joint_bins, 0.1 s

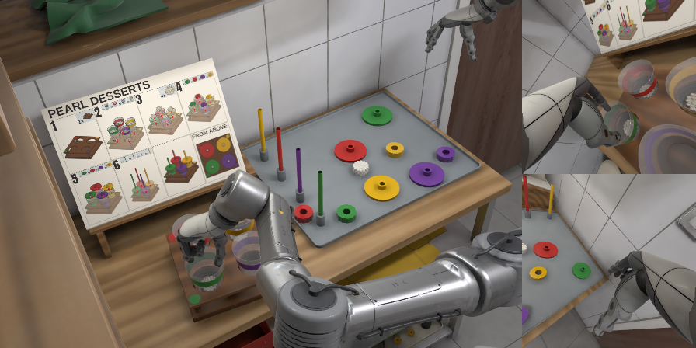R joints 74 68 -41 86 -97 80 -167, 675 -272 247, 0 0 -100, 94 34 0, 104, tips 9 -10 133, 25 112 135, 6 113 135, -11 113 131. L joints 81 104 -90 117 61 -73 83, 548 601 131, -10 10 -99, -71 -71 0, 30, tips 13 -18 134, 15 -80 135, 7 -47 73, -11 -44 65. Torso joints 576. Base. Camera -228 864 1112, 64 -36 -68, -55 -83 -8

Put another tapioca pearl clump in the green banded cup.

128 128 128 128 128 128 128 255 128 128 128 128 128 128 128 128 128 128 128 128 128 128 129 128 129 127 128 69 129 121 128 129 132 128 128 128 134 128 129 133 128 128 128 128
